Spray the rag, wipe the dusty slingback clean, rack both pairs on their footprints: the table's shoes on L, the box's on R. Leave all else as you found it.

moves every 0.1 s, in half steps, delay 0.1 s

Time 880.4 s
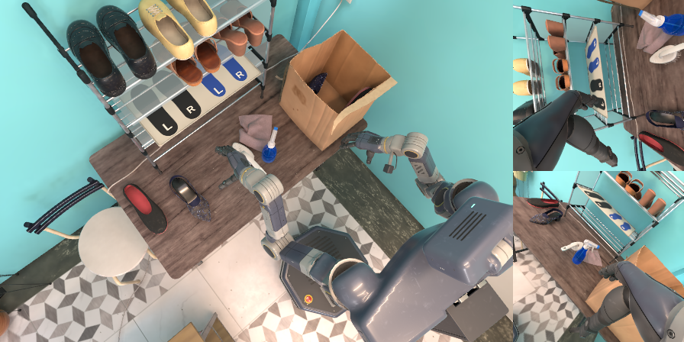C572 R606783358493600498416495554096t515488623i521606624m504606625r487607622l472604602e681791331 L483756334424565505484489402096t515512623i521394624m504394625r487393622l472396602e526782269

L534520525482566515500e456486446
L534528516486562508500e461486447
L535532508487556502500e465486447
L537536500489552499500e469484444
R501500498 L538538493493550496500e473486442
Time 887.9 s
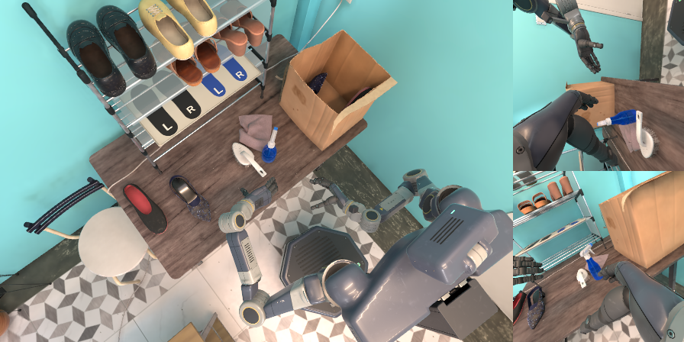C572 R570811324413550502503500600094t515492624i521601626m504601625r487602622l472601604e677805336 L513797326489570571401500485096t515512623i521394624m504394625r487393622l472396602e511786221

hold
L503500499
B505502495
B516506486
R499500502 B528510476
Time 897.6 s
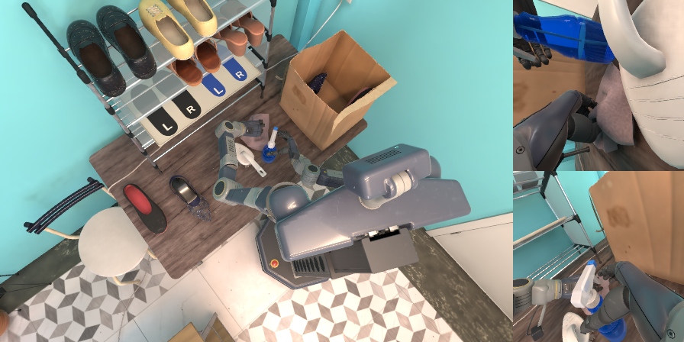C572 R532827385419550530535500594094t515492624i521601626m504601625r487602622l472601604e640818334 L512860418511579561401500517000t523440614i520417629m504454624r488431622l472429609e486797322

Lt498487492r500501500
Lm501511494l500501500
Lt498487491i500511499
Lr500501500
hold
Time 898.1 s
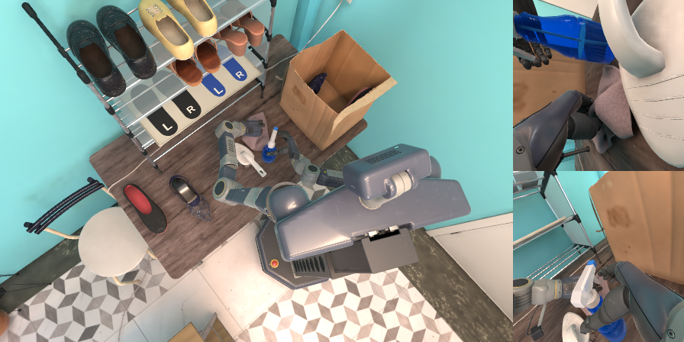C572 R532827385419550530535500594094t515492624i521601626m504601625r487602622l472601604e640818334 L512860418511579561401500517000t524439614i520418628m505455624r488432622l472430609e486797322

Ll501501500
Lt497487491
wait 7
L500476496
L499450493
L500428491
L501414489e469480481
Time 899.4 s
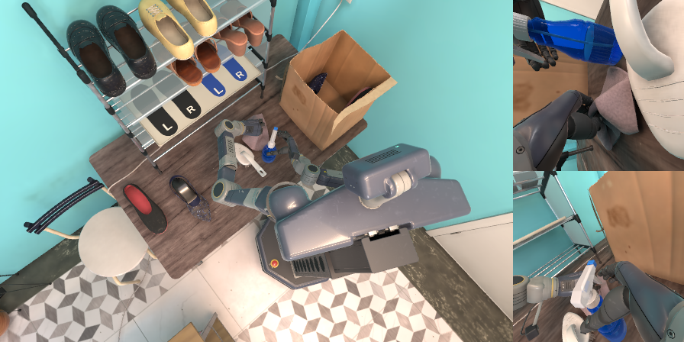C572 R532827385419550530535500594094t515492624i521601626m504601625r487602622l472601604e640818334 L512851417510579561401500517000t524439614i520418628m505455624r488432622l473431609e483796319

Re498502495 L501408485504498502500e468478476
R503498499 L504406480505496503500e472482469
L506404472509492505500e476486460
L508406468512490507500e479488454
L516414470514496508500
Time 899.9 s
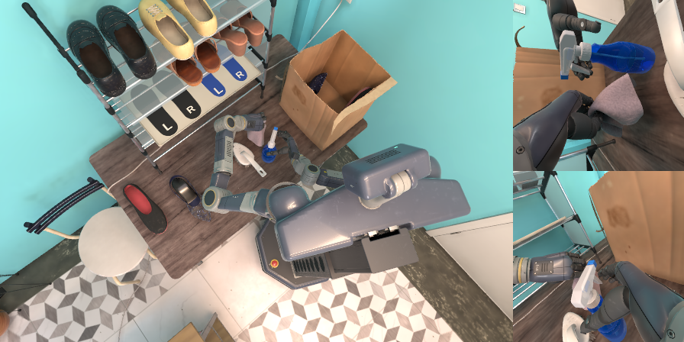C572 R532827385419550530535500594094t515492624i521601626m504601625r487602622l472601604e640818332 L512825411503575566401495511000t524439614i520418628m505455624r488432622l473431609e475791309

L522422476511502508500
L528434486506510506500
L534446496502520501500
L537454507498528499500
L539460512495532497500e491462563
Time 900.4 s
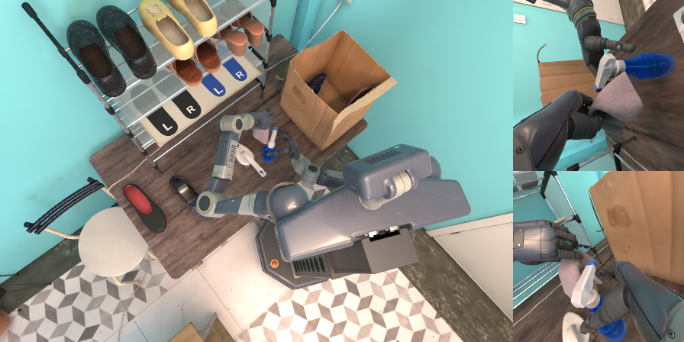C572 R532827385419550530535500594094t515492624i521601626m504601625r487602622l472601604e640818333 L520807409510572569404490524000t524438614i520418628m505456624r488432622l473431609e471785312

L541466513493536496500e497462569
L541470516496536495500e507468570
L543478517497534494500e517476564
L543490517500532491500e523486558
L539514517507526488500
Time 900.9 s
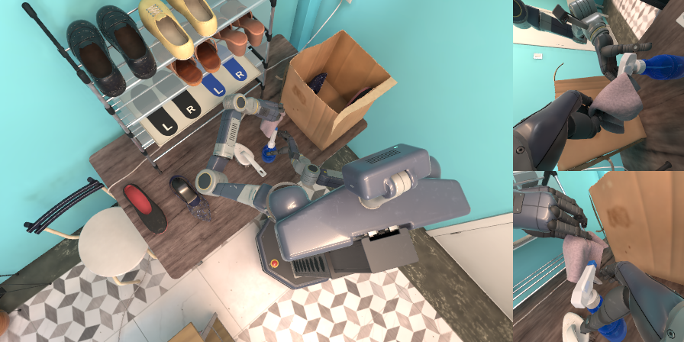C572 R532827385419550530535500594094t515492624i521601626m504601625r487602622l472601604e640818333 L533801413536573558417497555000t524437612i519417628m505459622r488432622l473431609e473777330

L533532516510518485500
L524534511511512488500t496490493
L516526504509506491500
L509512500
L503502499501500498500r500501500
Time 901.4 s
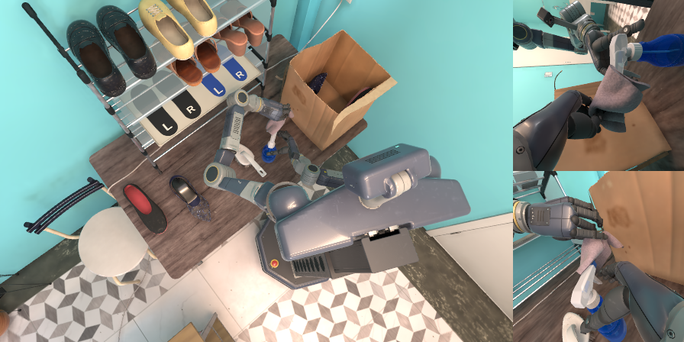C572 R532827385419550530535500594094t515492624i521601626m504601625r487602622l472601604e640818333 L538808417548564560422500563000t524436612i519417628m505459622r488432622l473431609e479783332

hold
hold
hold
hold
hold
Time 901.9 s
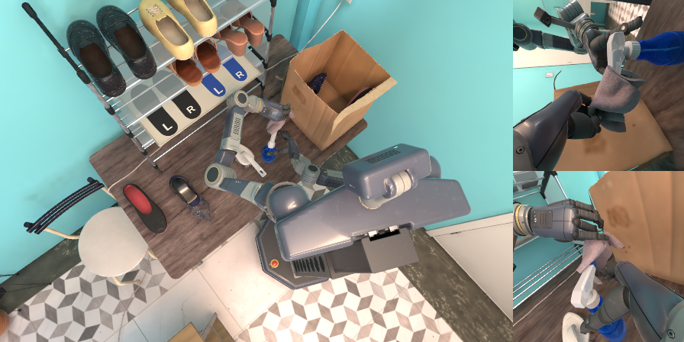C572 R532827385419550530535500594094t515492624i521601626m504601625r487602622l472601604e640818333 L538808417549564560423500563000t524436612i519417628m505459622r488433622l473431609e479784332

hold
hold
L511498522
L517498544
L512500532
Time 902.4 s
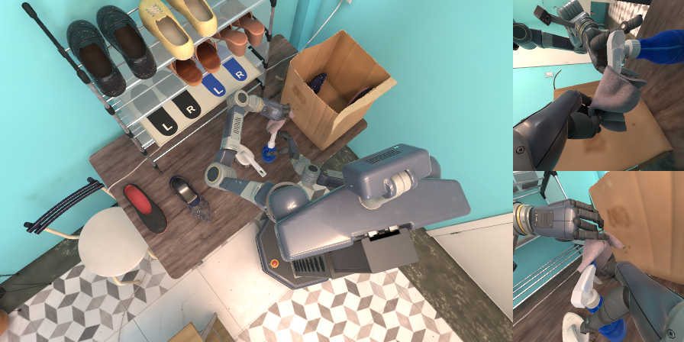C572 R532827385419550530535500594094t515492624i521601626m504601625r487602622l472601604e640818333 L540808422549564559423500563000t524436612i519417628m505459622r488433622l473431609e481782337

hold
L501498498
hold
Rm500499500r500499500 L502498496
Rt500509500i500491500m500491500r500491500l501493503
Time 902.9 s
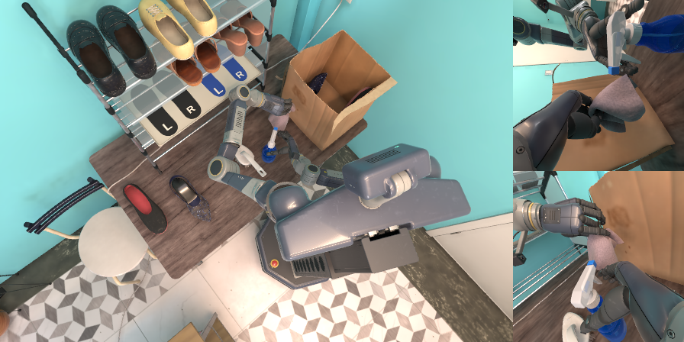C572 R532827385419550530535500594094t515492624i521601626m504601625r487601622l472601604e640818333 L540808423548564560423500563000t524436612i519417628m505459622r488433622l473431609e482781338

Rt500511500i500488500m500488500r500488500l501491504
Rt500510500i500490500m500488500r500488500l500492503
Rt500510500i500490500m500488500r500488500l500492502
Rt500511500i500490500m500501500r500488500l500491501
Rt500510500i500503500r500495500l500492501
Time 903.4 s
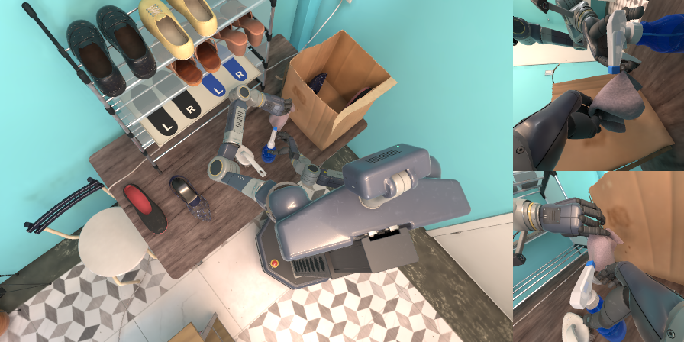C572 R532827385419550530535500594061t515509625i521585626m504585626r488582622l473586609e640818333 L540808423548564560423500563000t524436612i519417628m505459622r488433622l473431609e482782338

Rt500498500i500501500m500499500r500499500
Rt501514499i499489499m500490499
Rt502532493i499478498m500485498
Rt504542488i499476496m500487497
Rt501517498i500490500m501498500
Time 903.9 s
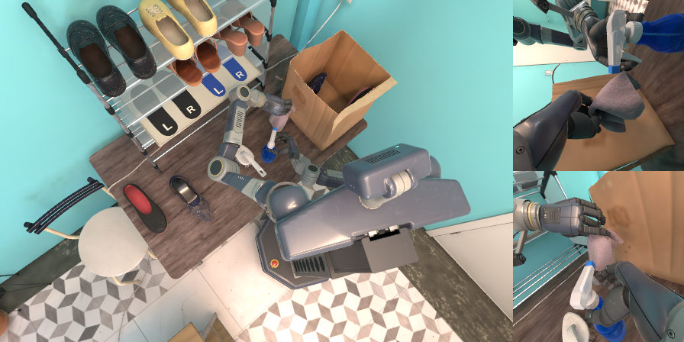C572 R532827385419550530535500594042t514523623i521584626m504576624r488580622l472582609e640818333 L540808423548564560423500563000t524436612i519417628m505459622r488433622l473431609e482782338

Rt501488501i500503500m500509501
Rt501486502r500501500l500501500
Rm500506501
hold
Rt500499499i500501500m500499500r500499500
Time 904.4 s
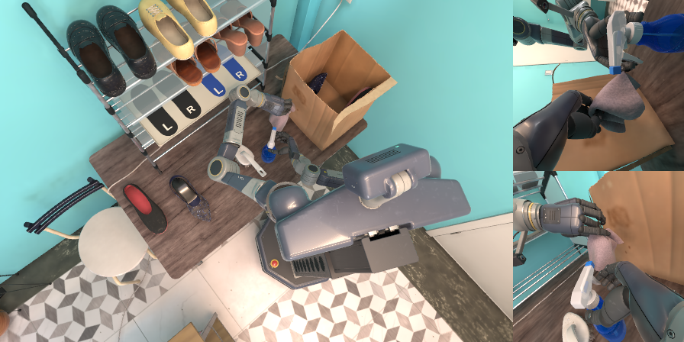C572 R532827385419550530535500594062t515510625i521588625m504585625r487581622l472583609e640818333 L540808423548564560423500563000t524436612i519417628m505459622r488433622l473431609e482782338

Rt500507499m500495500r500496500l500496500
Rt500503499
Rt500499500m500495500
Rt500498500m500495500
Rt501519497i499490500m500496499r500503500l500503500
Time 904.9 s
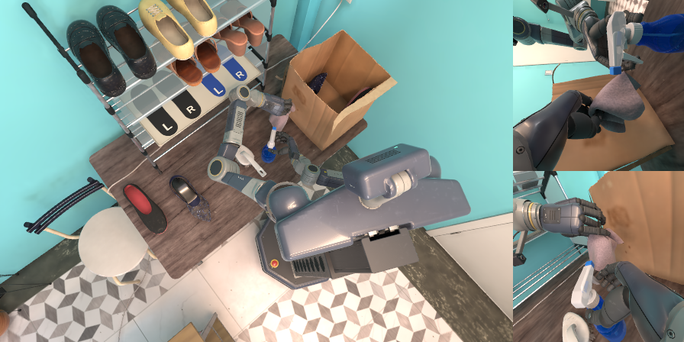C572 R532827385419550530535500594058t515511624i521590625m504578625r488577622l472579609e640818333 L540808423548564560423500563000t524436612i519417628m505459622r488433622l473431609e482782338

Rt503537491i499481499m501493498
Rt504546484i499474497m501491497r500502500l500502500
Rt504536487i500473497
Rt501504499i500495500m500498500
Rt499476507i500517501m499502501
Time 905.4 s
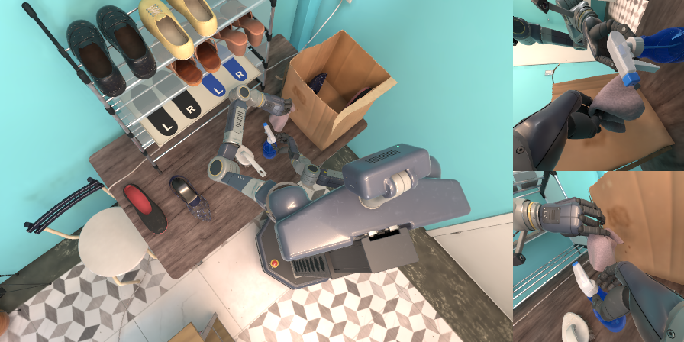C572 R532827385419550530535500594005t517549615i521568624m505570623r487580622l472582609e640818333 L540808423548564560423500563000t524436612i519417628m505459622r488433622l473431609e482782338

Rt498469509i500523502m499507502r500501500l500502500
Rt499479504i500515500m500507501r500503500l500503500
Rt500489501i500507500m500506500r500505500l500504500
Rt500485500i500510499m500513500r500510500l500508499
Rt500478501i500514499m500520501r500515500l500514496
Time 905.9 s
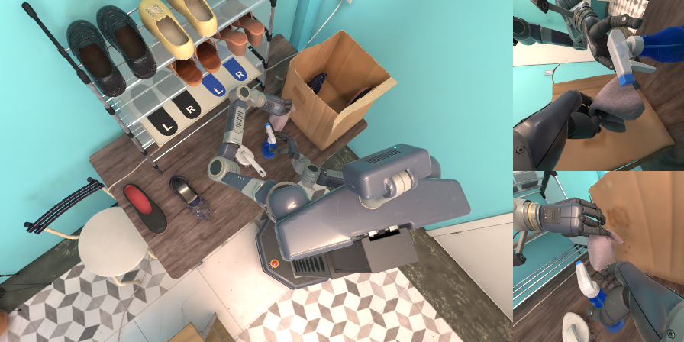C572 R532827385419550530535500594060t515513624i521595626m504583625r487586622l472589609e640818333 L540808423548564560423500563000t524436612i519417628m505459622r488433622l473431609e482782338

Rt500479500m500518500r500514500l500512495
Rm500511500r500510500
Ri500500501l500504498
Ri500497501
Ri500495501
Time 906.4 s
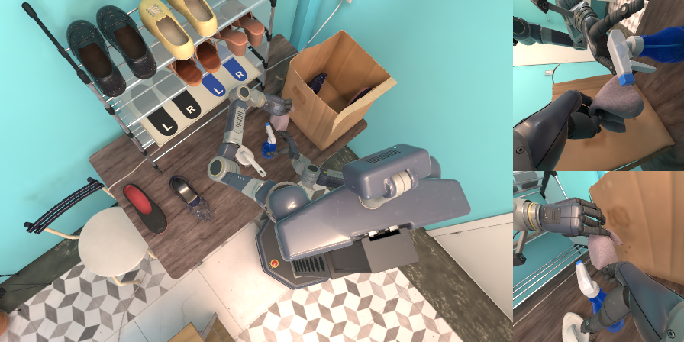C572 R532827385419550530535500594095t515492624i521604625m504601625r487601622l472599605e640818333 L540808423548564560423500563000t524436612i519417628m505459622r488433622l473431609e482782338

hold
hold
hold
hold
hold
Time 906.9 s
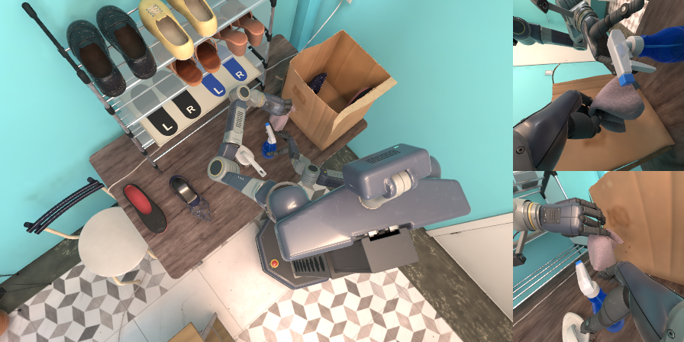C572 R532827385419550530535500594091t515492624i520597627m504601625r487602622l472599605e640818333 L540808423548564560423500563000t524436612i519417628m505459622r488433622l473431609e482782338

hold
hold
hold
hold
hold
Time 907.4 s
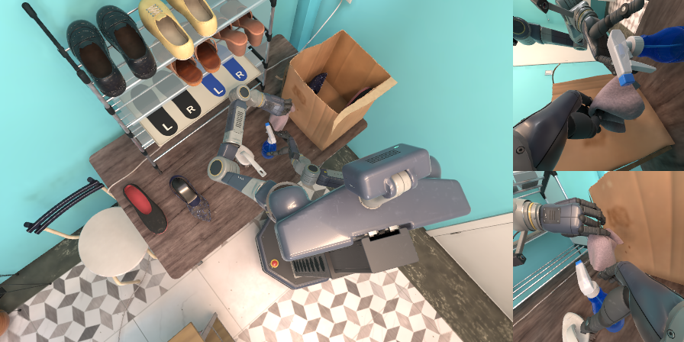C572 R532827385419550530535500594091t515492624i520597627m504601625r487602622l472599605e640818333 L540808423548564560423500563000t524436612i519417628m505459622r488433622l473431609e482782338

hold
R504500505500494500500e509498500 L491498500500492500500
R505500512500486500500e518498501 L477498501500482500500
R505498516501478503500e531494519 L466498500500476500500e482508467
R502498517501472503500 L461498501500470500500e480508462
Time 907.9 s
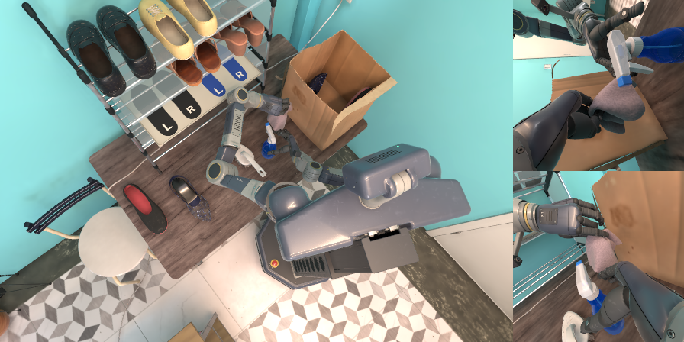C572 R533827388415549520522500597091t515492624i520597627m504601625r487602622l472599605e644817334 L534808424539564566414500551000t524436612i519417628m505459622r488433622l473431609e479783333

R501500519501466503500 L457498504500468500500e484512459
R499500515499462502500 L457498504501468498500e487514461
R497500514499460502500 L459498505500466500500
R494498511501460503500 L460498503500466500500l500501500
R493498505501464503500 L461498501500470500500
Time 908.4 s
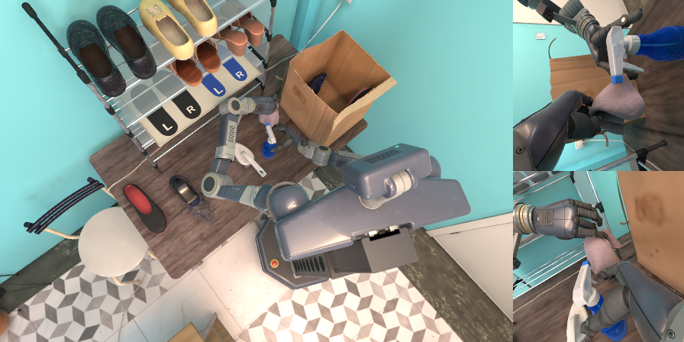C572 R531827391413548491490500599091t515492624i520597627m504601625r487602622l472599605e656807357 L522808425519564574403500524000t524437613i520417628m505459622r488433622l473431609e476786322

R492498502499468502500 L464498503500472500500
R493498501500476500500 L474498502500480500500
R496498500500484500500 L484498500500488500500t497489492
R498498499
R499498497 L501498498502498501500
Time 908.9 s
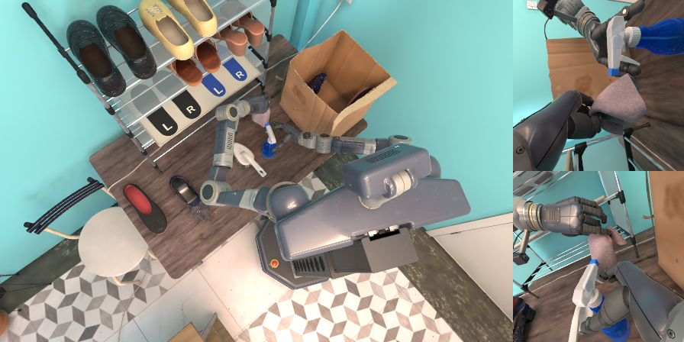C572 R529827391416547473470500595091t515492624i520597627m504601625r487602622l472599605e658796370 L515808426507564576400500509000t524437613i520417628m505459622r488433622l473431609e475788318

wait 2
Ri501505498
Ri501506498
hold
Rt500508500i500500498m500493500r500494500l500494503
Rt500513500i500494499m500488500r500489500l500489504
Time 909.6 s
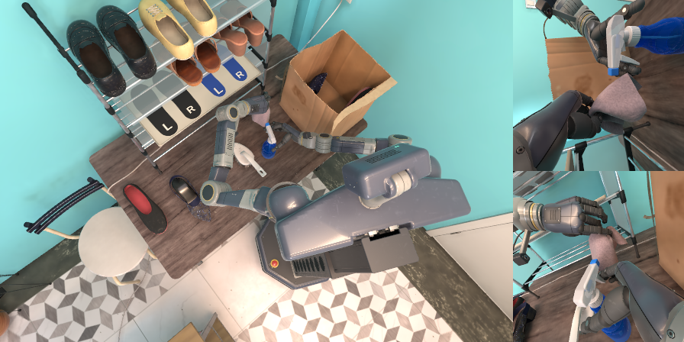C572 R529827391416547474470500595092t515493624i521598627m504601625r487601622l472599605e657797370 L515808426506564577400500508000t524437613i520417628m505459622r488433622l473431609e475788318

Rt500512500i500492499m500488500r500489500l500489503
Rt500512500i500490500m500501500r500489500l500490501
Rt500513500i500489500m500504500r500489500l500494500
Rt500505500i500489500r500489500l500494500
Rt500499500i500501500m500499500r500500499l500498501
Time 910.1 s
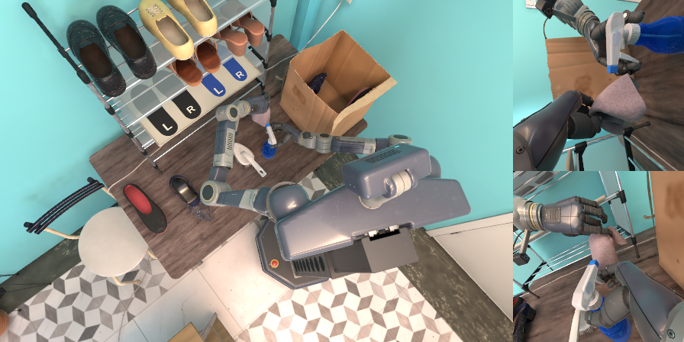C572 R529827391416547474470500596063t515512624i521586626m504594625r487581622l472582609e657797370 L515808426506564577400500508000t524437613i520417628m505459622r488433622l473431609e475788318

Rt501513499i499494500m500495500r500504500l500505500
Rt502532494i499485499m500490500r500505500
Rt504546485i499475496m500487499
Rt504540486
Rt505536484i500473494m501485497r500496500l500496500
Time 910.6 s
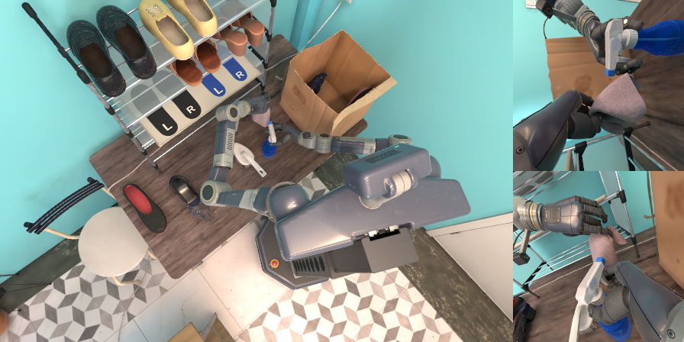C572 R529827391416547474470500596038t514529622i521580624m504584625r487585622l472587609e657797370 L515808426506564577400500508000t524437613i520417628m505459622r488433622l473431609e475788318

Rt505530488i500477496m500488498r500490500l500490500
Rt504523492i500482498m500493499l500492500
Rt504515496i499488500m500498500
Rt503507498i500492500m500501500 L500494496
R503494499t503504499i500493500m500502500 L499474490e488484498
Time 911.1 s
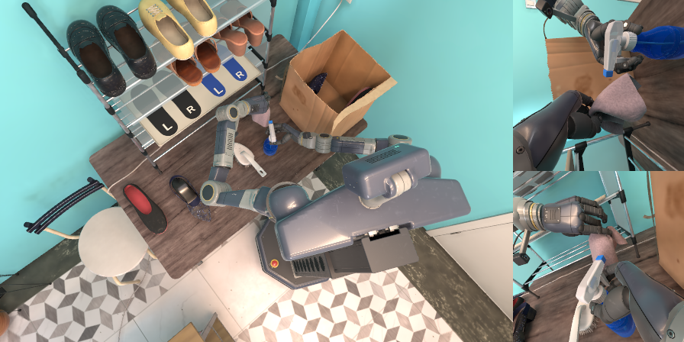C572 R529827391416547474470500596038t514527623i521579625m504581625r487575622l472578609e657797370 L515808426506564577400500508000t524437613i520417628m505459622r488433622l473431609e475788318

R502492496t502503499i500495500 L495450484498498499500
R500494491500506500500t503505499i499497500m500499500 L493436476496494495500
R499496486500514500500t503510498i499496500m500498500 L489434471493490492500
R499496481502522501500t503516497i499493500m500497500r500499500e484552441 L489448471487482486500
R499496477502528501500t503522495i500489499m500496499e476558423 L489468471481474481500
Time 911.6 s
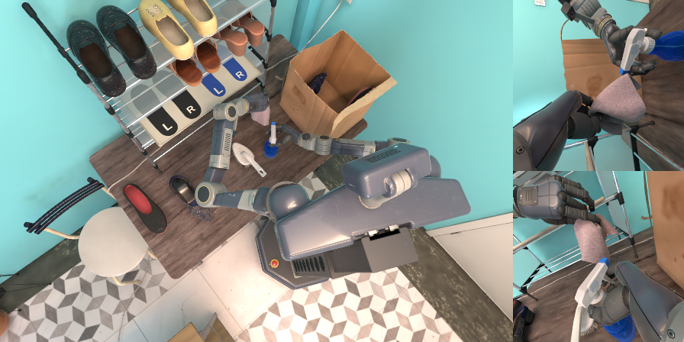C572 R529826389413547482480500598044t515522624i521579625m504581625r487575622l472578609e656803362 L512793420504568573400507500000t524437613i520417628m505459622r488433622l473431609e470782314

R498496474500530500500t503521495 L489478474478470477500
R497496476500532500500t503516496i500490499m500498500r501498500l500499500 L489484474478468474500e491494475
R498500478500530500500t503509498i499494500m500501501 L487490474476466473500i500511499e491496470
R498502478500524500500t503506499i499496500m500502501r500500499 L487494474476464473500e495498472
R500502484500518500500t503504499i499497500r500501500 L488496475474462472500t497488491e495500472
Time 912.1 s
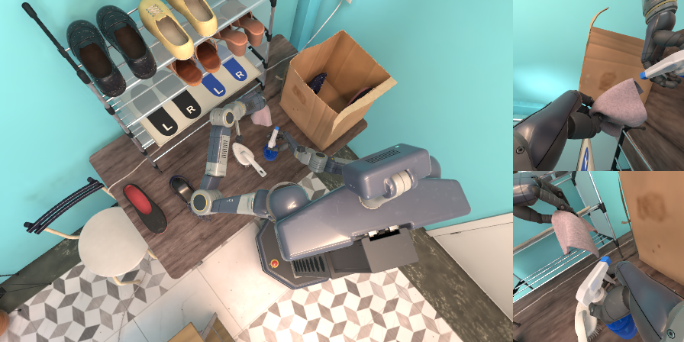C572 R528826384412547507508500600040t515524624i521578625m504580625r487574622l472577609e647815339 L508789412502582557410527465000t524437613i521418628m505459622r488433622l473431609e468781306

R501504489500512500500t502503500i500498500m500502500 L488498475475462470500i499511499e496498475
Rt501503500 L488498475473464469500r500501500
R504502497t501502500i500499500r500499500 L487498474472464471500
Rt500501500m500499500 L487498474474462472500l500501500
Rt500500499i499500500m500499500r500501500l500501500 L487498474474462472500t497487491
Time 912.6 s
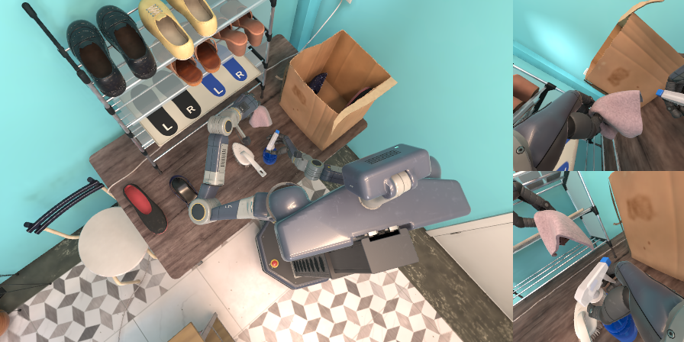C572 R528827383412547511513500599044t516521624i521579625m504582625r487575622l472577609e645817335 L504790405510592537438536430000t524437613i521418628m505460621r488434622l473432609e467781299

Rt500498500i500502500m500501500r500503500l500503500 L485498473472462471500
R501500498t500497500i500503500m500504500r500504500l500504500 L485498473472464471500e495490477
Rt500496500i500504500m500505500r500505500l500505500 L485498473474464472500e495488477
Rt500485500i500513500m500512500r500513500l500513499 L485498473474462472500e495490479
Rt500478500i500523499m500518500r500519500l500518496 L485498473472462471500e496492482
